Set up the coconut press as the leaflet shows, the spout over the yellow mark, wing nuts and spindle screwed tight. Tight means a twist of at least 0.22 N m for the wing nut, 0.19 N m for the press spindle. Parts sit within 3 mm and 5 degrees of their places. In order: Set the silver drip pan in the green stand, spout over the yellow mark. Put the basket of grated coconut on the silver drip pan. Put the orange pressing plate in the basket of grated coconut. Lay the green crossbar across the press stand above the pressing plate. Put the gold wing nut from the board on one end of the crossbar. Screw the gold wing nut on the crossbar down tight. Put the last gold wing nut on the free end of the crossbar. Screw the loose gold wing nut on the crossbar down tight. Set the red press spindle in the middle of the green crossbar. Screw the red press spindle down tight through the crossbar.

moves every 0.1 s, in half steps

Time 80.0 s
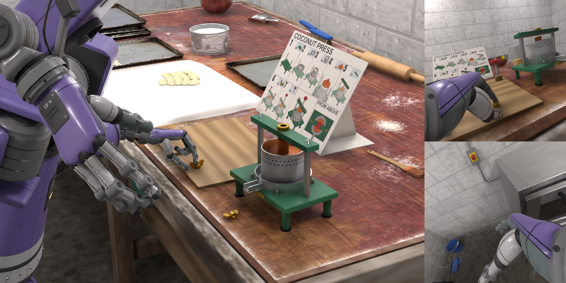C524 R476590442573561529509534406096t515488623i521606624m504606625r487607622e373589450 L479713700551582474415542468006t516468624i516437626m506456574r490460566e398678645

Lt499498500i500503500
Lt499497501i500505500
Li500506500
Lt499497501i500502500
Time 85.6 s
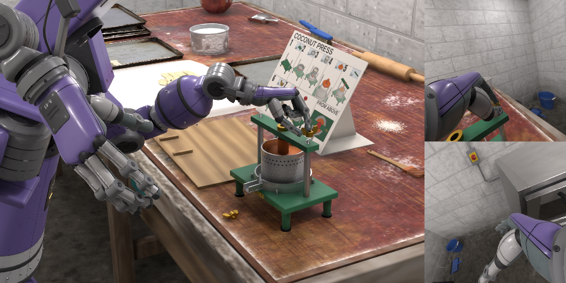C524 R477590442573561529509534406096t515488623i521606624m504606625r487607622e373589450 L548659626551580468414546478001t518464624i517442625m506455563r490457556e441670657

L501512502
L501510502
L501510502
L503508501
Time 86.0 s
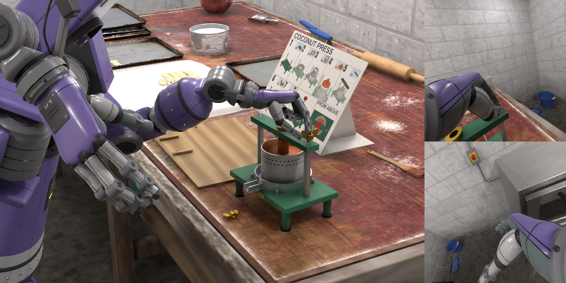C524 R477590442573561529509534406096t515488623i521606624m504606625r487607622e373589450 L548661627551580468414546478001t518464624i516442625m506455563r490457556e440671657

L502506499
L499504498
Lt499491497
L497504499t499490497i501511496
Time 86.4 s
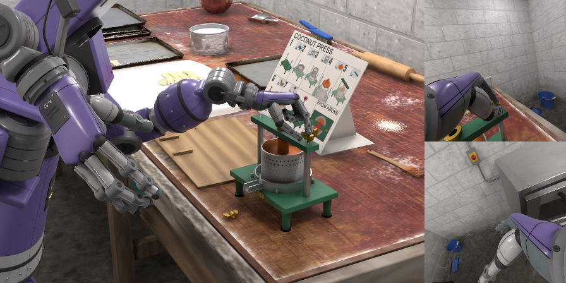C524 R477590442573561529509534406096t515488623i521606624m504606625r487607622e373589450 L548661627551580468414546478000t518464624i517442625m506455563r490457556e440671656

Lt500488496i502514495
L498504501t500486495i502516494
L501504502t501483494i503518493
L501504504t501481493i503520492
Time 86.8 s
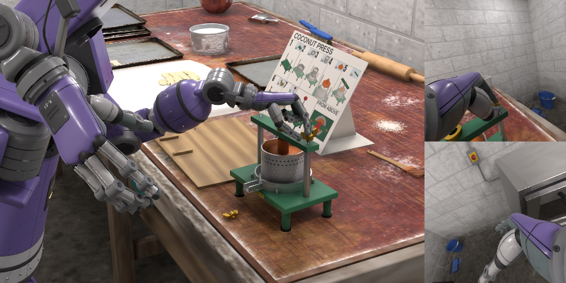C524 R476590442573561529509534406096t515488623i521606624m504606625r487607622e373589450 L548662627551580468414546478000t517463624i516442625m506455563r490457556e439671656

L503506503t502479491i504522490
L503506501
L502508499
L502510499t501480492
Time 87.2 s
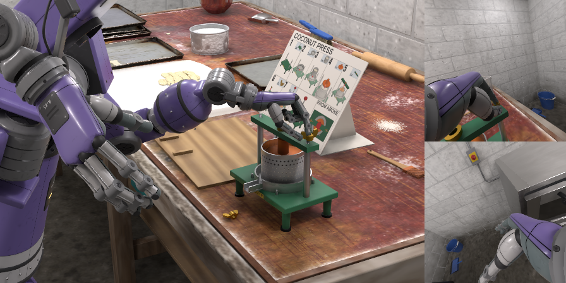C524 R476590442573561529509534406096t515488623i521606624m504606625r487607622e373589450 L548662627551580468414546478000t517463623i516442625m506455563r490457556e439671656

L500510500
L500512500501502502500
L501512504501516502500
L502512506501530504500
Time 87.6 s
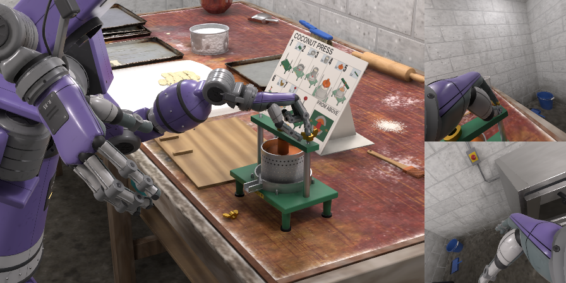C524 R476590442573561529509534406096t515488623i521606624m504606625r487607622e373589450 L548662627550580466414547482000t517462623i516442625m506455563r490457556e439670658

L503512509501538504500
L503510509499536503500
L503508508499522503500
L503504503
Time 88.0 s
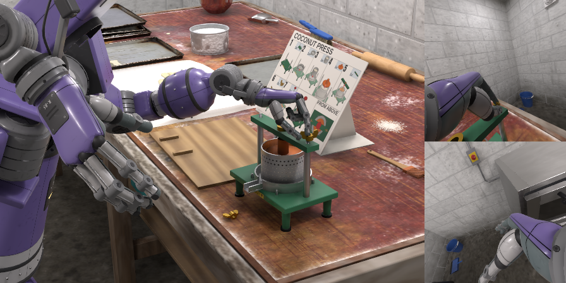C524 R476590442573561529509534406096t515488623i521606624m504606625r487607622e373589450 L548662628541580456411546501000t517462623i516442625m506455563r490457556e439661667

L502502499501502502500
L500502500
hold
L501502502
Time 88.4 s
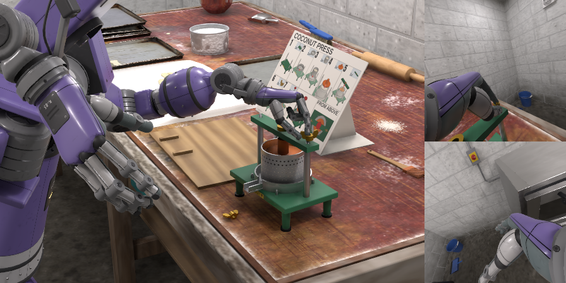C524 R477590442573561529509534406096t515488623i521606624m504606625r487607622e373589450 L548662628540580456411546502000t517463623i516442625m506455563r490457556e439660667

hold
hold
L500496500
L500490500
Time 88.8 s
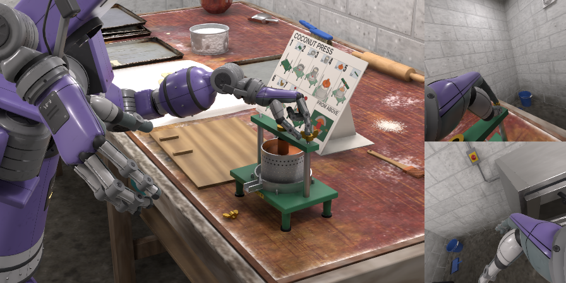C524 R476590442573561529509534406096t515488623i521606624m504606625r487607622e373589450 L548661628540580456411546502000t517463623i516442625m506455563r490457556e439660667

L499486498500494500500t499484494i503520492
L499484496500484500500t499491497i502513496
L499488492500474500500t499493498i502510497
L499492492500468500500
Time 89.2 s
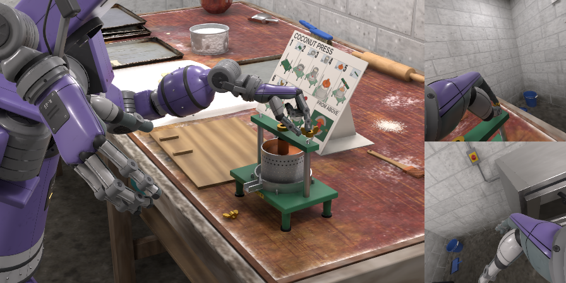C524 R476590442573561529509534406096t515488623i521606624m504606625r487607622e373589450 L548659627544580460411546493000t515464624i516442625m506455563r490457556e440662665

L499494492500468500500t500489496i502513495
L499494496500474500500t501486495i502515494
Lt502484494i503517493
Lt501491497i501510497
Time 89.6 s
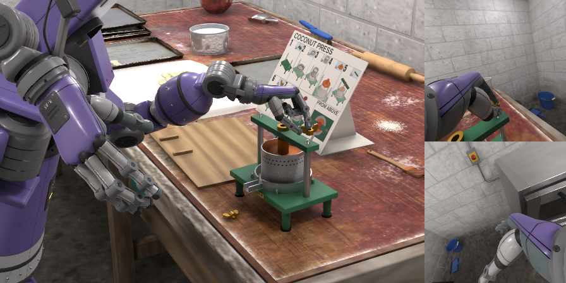C524 R477590442573561529509534406096t515488623i521606624m504606625r487607622e373589450 L548658627551580468414546478000t515464624i516442625m506455563r490457556e441667660

Li501509497
hold
hold
L499506498
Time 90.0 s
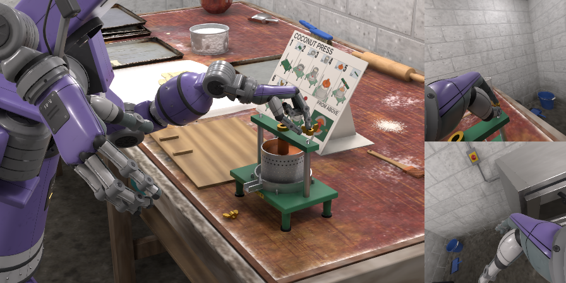C524 R477590442573561529509534406096t515488623i521606624m504606625r487607622e373589450 L548658627550580468414546478000t515464624i516442625m506455563r490457556e441667660

L499514498
L499518498
L502516499
L502512499
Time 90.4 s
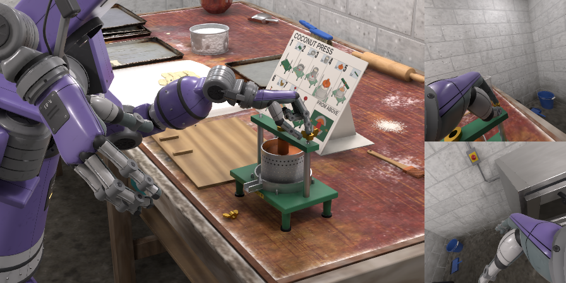C524 R477590442573561529509534406096t515488623i521606624m504606625r487607622e373589450 L548661626550580468414546478000t515464624i516442625m506455563r490457556e440669659

L503510501
L500504500
L499504498
L499504498t502489496i502512495
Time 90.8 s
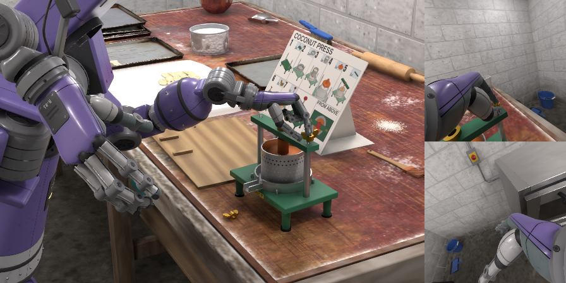C524 R476590442573561529509534406096t515488623i521606624m504606625r487607622e373589450 L548662626551580468414546478000t515464624i516442625m506455563r490457556e440669659

L499504498t502492497i502510496
L498504501t502489497i502512496
L499504503t502487496i502514495
Lt502484495i503517494
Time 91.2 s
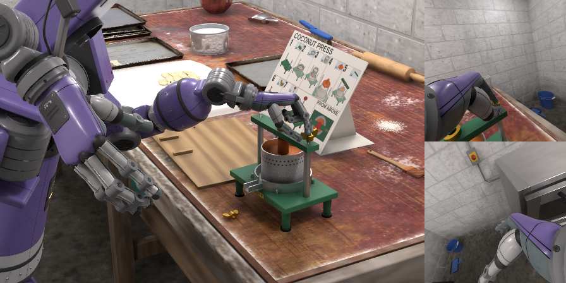C524 R476590442573561529509534406096t515488623i521606624m504606625r487607622e373589450 L548662626551580468414546478000t516463624i516441625m507455563r490457556e439669659

L501504504t502483493i503519492
L503506501t503481492i504522491
Lt503480491
L502508499t502480492i504522490
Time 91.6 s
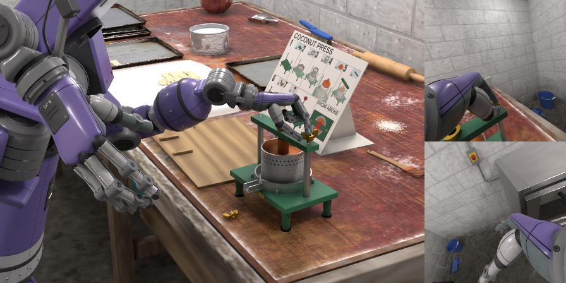C524 R476590442573561529509534406096t515488623i521606624m504606625r487607622e373589450 L548662626551580468414546478000t516462623i516441625m506455563r490457556e439669659

L500510500
L500512500
L501510502501502502500
L503510503503514501500
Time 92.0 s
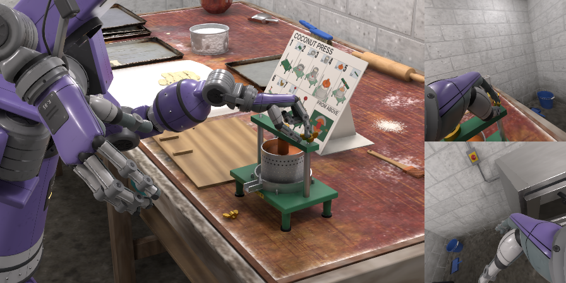C524 R476590442573561529509534406096t515488623i521606624m504606625r487607622e373589450 L548663626550580467414546480000t513462623i521443625m506455563r490457556e439669659

L505510507501530502500t506480492i499522490
L503508509501538502500
L504506511500536500500t508480492
L503502509500522500500
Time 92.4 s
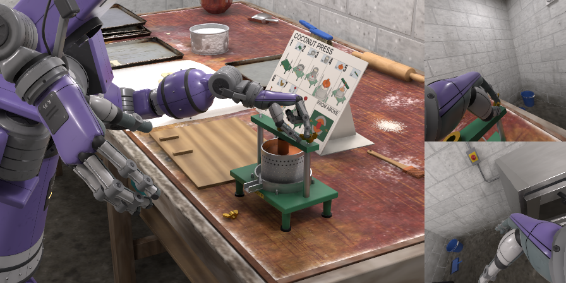C524 R476590442573561529509534406096t515488623i521606624m504606625r487607622e373589450 L548663627542580457412547501000t514462623i520442625m506455563r490457556e438659668

L503500508
L501498504
L501498502t507480492
L500498500
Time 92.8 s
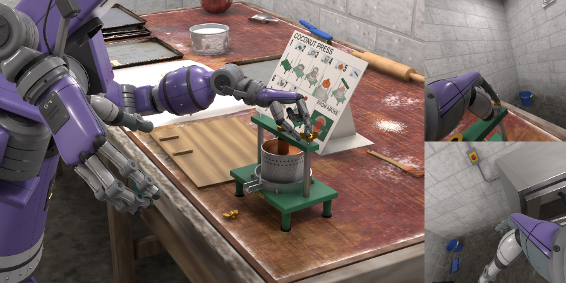C524 R477590442573561529509534406096t515488623i521606624m504606625r487607622e373589450 L548662627541580456411546502000t517463623i520442625m506455563r490457556e439657669

Lt507483493i500519492
Lt505490496i498512495
Lt502492498i497510497
hold
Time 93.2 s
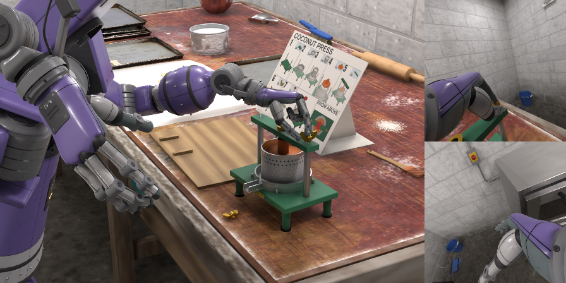C524 R477590442573561529509534406096t515488623i521606624m504606625r487607622e373589450 L548662627540580456411546502000t520464624i516442625m506455563r490457556e439657669

L500494500t499491497i501508497
L500488500
L499484498500494500500
L499486496500484500500
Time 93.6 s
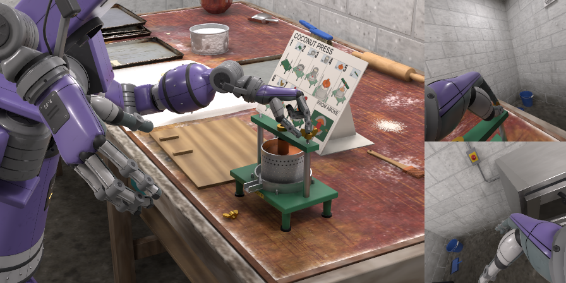C524 R477590442573561529509534406096t515488623i521606624m504606625r487607622e373589450 L548660627542580458411546500000t520463624i516442625m507455563r490457556e439657669

L498490494498474501500t498492497i501509497
L500492494500468500500
L500494494500470500500t499491497i502511497e507532472
L499494496500476500500t500488496i502513495
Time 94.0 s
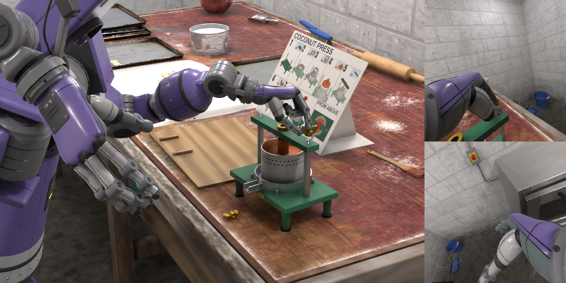C524 R477590442573561529509534406096t515488623i521606624m504606625r487607622e373589450 L548658626549580466413546482000t518464623i516442625m507455563r490457556e440663664

L499496498500486500500t500486495i503515494
L500500500t499492498i501509497
hold
hold
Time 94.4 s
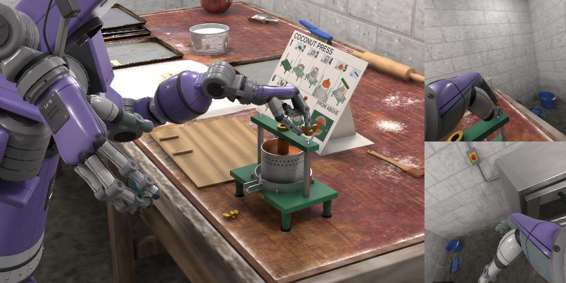C524 R477590442573561529509534406096t515488623i521606624m504606625r487607622e373589450 L548658626551580468414546478001t517464624i516442625m507455563r490457556e440665663

L500506500t500491497
L500510500
L500514500
L500514500
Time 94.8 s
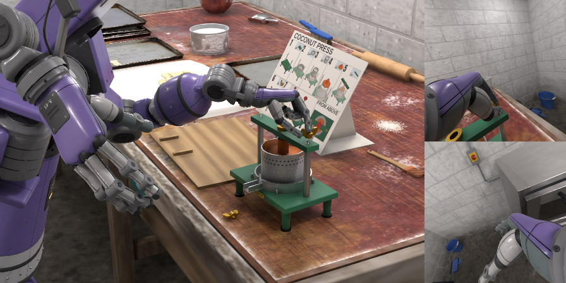C524 R477590442573561529509534406096t515488623i521606624m504606625r487607622e373589450 L548660626551580468414546478000t517464624i516442625m507455563r490457556e440665662

L503512501
L505510502
L504504499
L500502496
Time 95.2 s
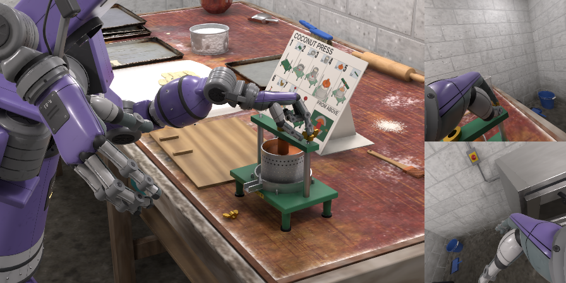C524 R477590442573561529509534406096t515488623i521606624m504606625r487607622e373589450 L549661626551580468414546478000t517464624i516442625m507455563r490457556e439666662

L496502495
L493502498
L494502502
L498500505t499492497i502510497
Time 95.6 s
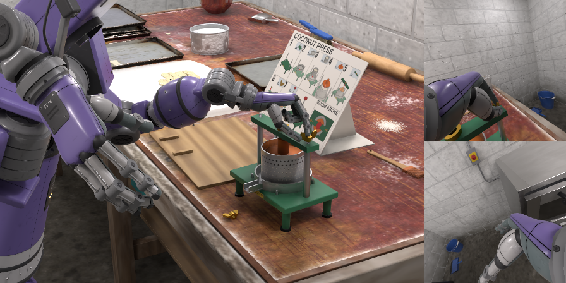C524 R477590442573561529509534406096t515488623i521606624m504606625r487607622e373589450 L548662626551580468414546478000t517464624i516442625m507455563r490457556e439666662

L500500506
L502500506
L505500502
L506500498
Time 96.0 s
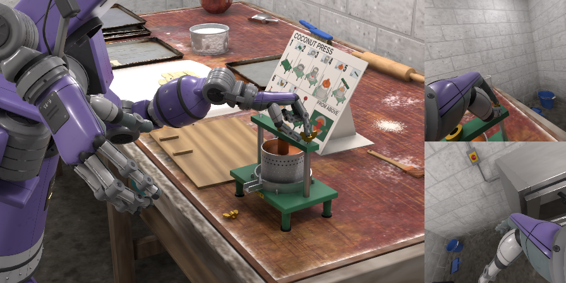C524 R476590442573561529509534406096t515488623i521606624m504606625r487607622e373589450 L548662627550580468414546478001t516465624i517443625m506455563r490457556e439666662

L505502496t501488497
L504502494t501485496i502511496
L500502494t501483494i502513495
L496502495t500481493i502515494
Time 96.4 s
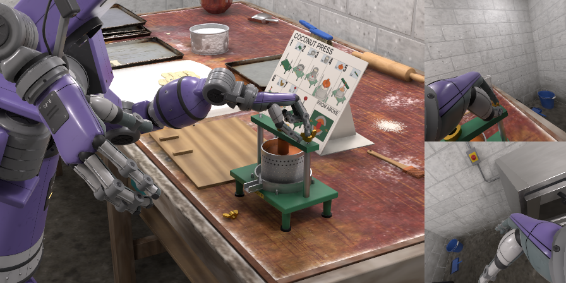C524 R476590442573561529509534406096t515488623i521606624m504606625r487607622e373589450 L548662626551580469414546478001t517465624i517443625m506455563r490457556e439666661

L496502500t500479491i502518492
L497502503t501478491i503521491
L500502504t501485494i503515494
L503502503t500492498i500509497
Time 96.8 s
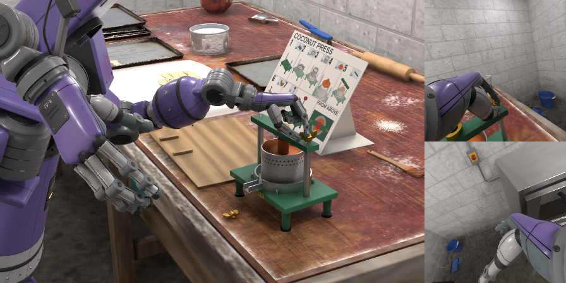C524 R476590442573561529509534406096t515488623i521606624m504606625r487607622e373589450 L547662627551580468414546478000t514463623i520442625m506455563r490457556e438666662

L507500502t502490497i497511496
L508500499t503491498i499509497
L504504499t504486495i501509496
L501506497t505483494i502510496
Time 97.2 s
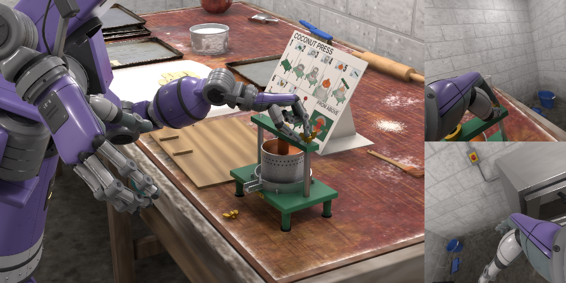C524 R476590442573561529509534406096t515488623i521606624m504606625r487607622e373589450 L548662627551580468414546478001t515465624i516443625m506455563r490457556e439666662

L501508497t504480493i502513495
L502508499500502500500t504480492i503516493
L503508501501516502500t504478491i503519492
L503508503501530502500t504477491
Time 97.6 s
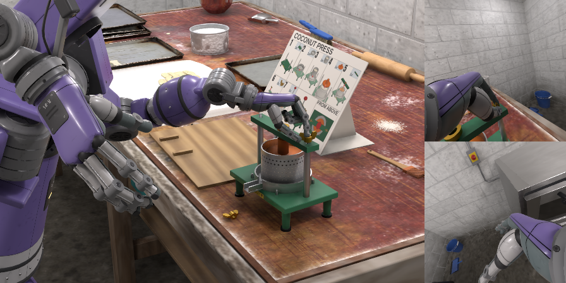C524 R476590442573561529509534406096t515488623i521606624m504606625r487607622e373589450 L548663627548580465413546485000t516464624i516443625m506455563r490457556e438665663

L504508505501538502500t504478491i503520491
L505506507498536501500
L504502505498524501500
L503500501
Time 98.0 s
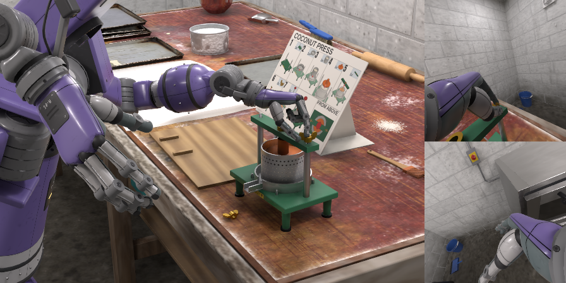C524 R476590442573561529509534406096t515488623i521606624m504606625r487607622e373589450 L548663628540580455411546502000t517464624i516443625m506455563r490457556e438654672

L502496499
L502494499501500502500
hold
hold
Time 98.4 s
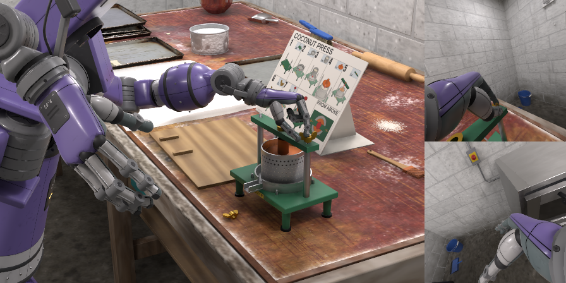C524 R477590442573561529509534406096t515488623i521606624m504606625r487607622e373589450 L548662627540580456411545503000t517465624i516444625m506455563r490457556e438653672

hold
Lt501479492i503518493
L500496500t501484494i502513495
L500498500t501494498i501504498
L500498500t501500500i500500499
L500488500t501500500i500499500
L498476501t501501500i500499500
L498468501i500498500
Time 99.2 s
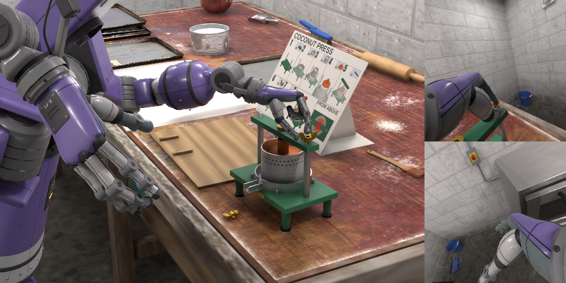C524 R477590442573561529509534406096t515488623i521606624m504606625r487607622e373589450 L548660627540580456411546503006t517470625i516442624m507455563r490457556e439652672

L500470500t500500499i499497500
L503482497504508500500m500500502r500501502
L507492495512518498500t498502500i499497501r500501505
L510500492520530497500m500501507r500503506
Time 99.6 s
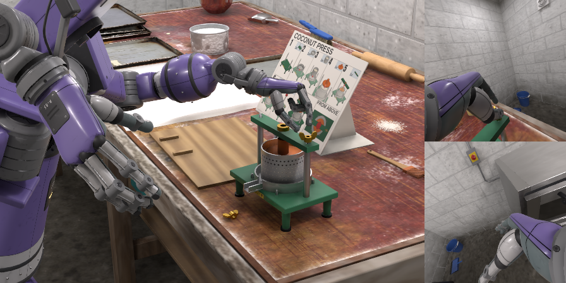C524 R477590442573561529509534406096t515488623i521606624m504606625r487607622e373589450 L548656627538582456412546509007t517469624i515439625m507455564r490458558e441649673

L514500491526542497500i500498500m500501504r500502506
L515498488531548497500i500499500m500501507r500501505
L516498486533550496500i500499500m500500505
L517500483535552496500t498497499
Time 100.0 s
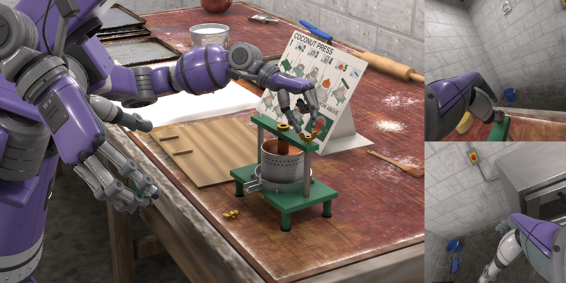C524 R476590442573561529509534406096t515488623i521606624m504606625r487607622e373589450 L550656625527589464421542545013t518475625i515437625m507457572r490460565e451646671

L518502485532550495500t496495499
L517504487524538495500t494491498
L514504491516526496500t492488498
L511504496509514497500t489485497
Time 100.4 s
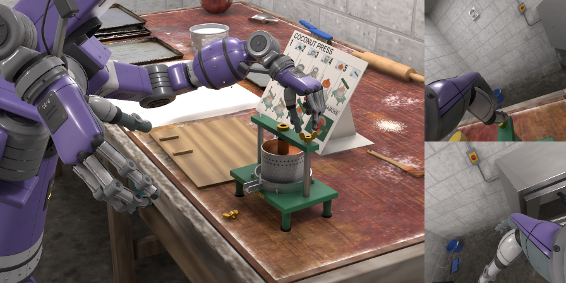C524 R476590442573561529509534406096t515488623i521606624m504606625r487607622e373589450 L551655623520594473439533572019t523480626i515436625m507456573r490460565e462644666

Lt488482497
Lt487480496
Lt486479495
L513504500t485478494
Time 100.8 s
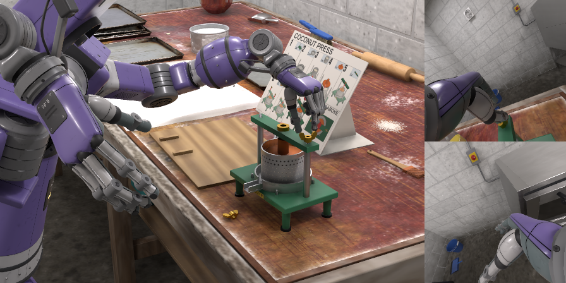C524 R476590442573561529509534406096t515488623i521606624m504606625r487607622e373589450 L551655623519595475440532574017t524479626i515436625m507456573r490460565e463644665

Lt484477493
Lt483476493
Lt482475492
Lt496494499i500499500
Lt508487498i499489501m499500505r500500501
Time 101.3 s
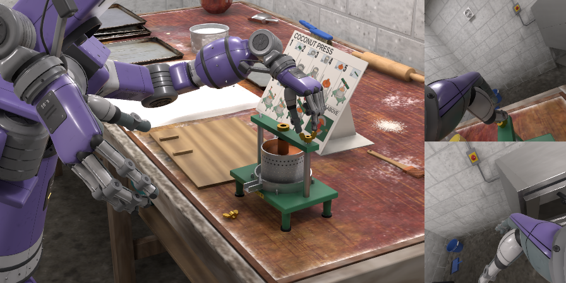C524 R476590442573561529509534406096t515488623i521606624m504606625r487607622e373589450 L551655623519595475440532574017t525478626i515435625m507456573r490460565e463644665

Lt532470490i498459497m498490532r500502516
L508504497499500498500t541450475i504439486m496447552r497476548
Lt531444461i511440474m497403529r493424548
Lt500446457i510463476m500404493r493402516
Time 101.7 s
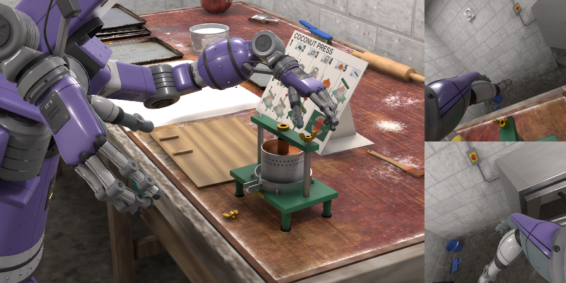C524 R477590442573561529509534406096t515488623i521606624m504606625r487607622e373589450 L553656622520595475441533574032t571421594i522368608m502381625r485411622e463644665

Lt489466473i507483485r496422481
Lt492487490i503497497m502489492r500474486
Lt499502502i499507507m500507505r500495496
Lt497515510i492537525m499545520r501520513
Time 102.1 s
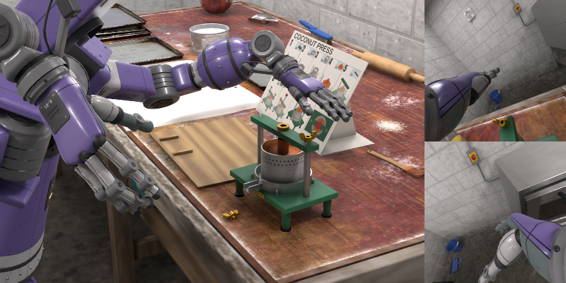C524 R477590442573561529509534406096t515488623i521606624m504606625r487607622e373589450 L553656623520595475441533574026t562402578i525364605m504358612r483363605e463644665

Lt487527513i490568527m500587501r504570511
Lt473538507i494575515m502590463r506593476
Lt465539494i500555501m503554453r506569450
Lt471540493i502525497r503526455
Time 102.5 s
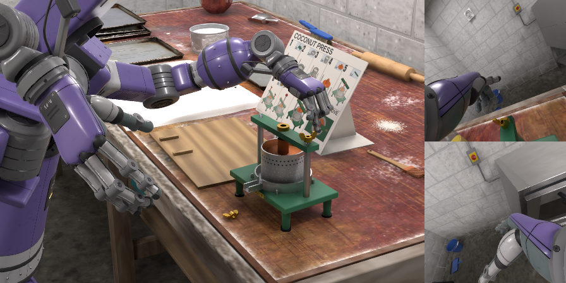C524 R477590442573561529509534406096t515488623i521606624m504606625r487607622e373589450 L553656623520595475441533574000t551413591i515439628m506455582r490459577e463644665

Lt473541491i500511498m500502492
Lt473542490i499508498m500501494r500500494
L500502500t475541491i499508498m500501498
L501512502t475541491i499508498m500500498
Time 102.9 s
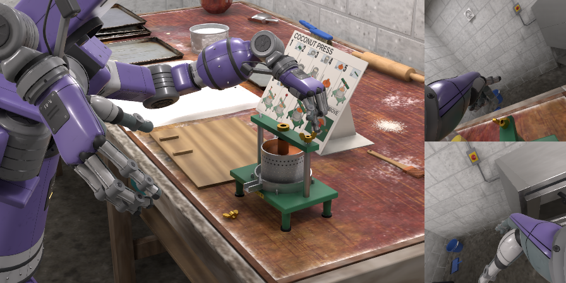C524 R477590442573561529509534406096t515488623i521606624m504606625r487607622e373589450 L553656623520595475441533574000t550413592i515439628m506457576r490460566e463644665

L501524502t474542490i498507498m500500499
L502532499t488543484
L498530501t493532494i497502499m500500499
L486520503t496513500i496497501
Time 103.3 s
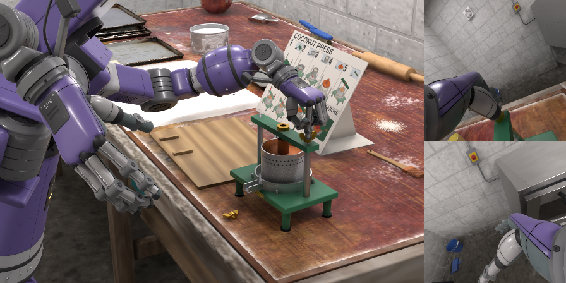C524 R477590442573561529509534406096t515488623i521606624m504606625r487607622e373589450 L553662623520595475441533574000t532445581i519461621m506457575r490460566e462646664

L470508507t496511501i495493502
L468502516t496511501
L474500527t496512501i494489502
L487500535t497507500i494490502
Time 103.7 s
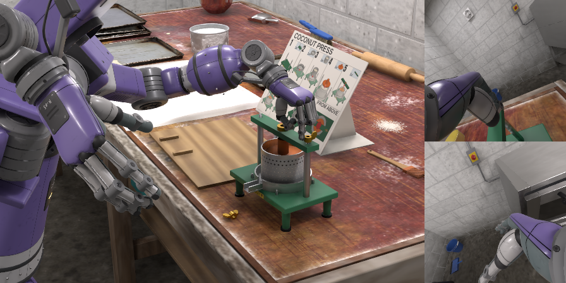C524 R476590442573561529509534406096t515488623i521606624m504606625r487607622e373589450 L547662626521595475441533574000t528455582i517449625m506457575r490460566e456646668

L499500539t498504500i495491502
L515500535t498502499i497500500
L528500530t498501499
L538500516t498500499i497503499
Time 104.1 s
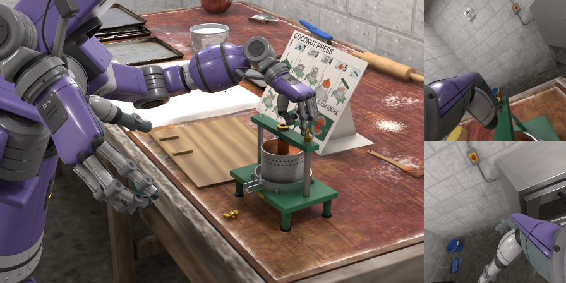C524 R476590442573561529509534406096t515488623i521606624m504606625r487607622e373589450 L550663633520595474441533574000t526458581i517449625m506457575r490460566e457646668

L541500502t498499500i498502500
L538500486t498499500i498501500
L530500476t497499500i498497501
L517500466i499498500
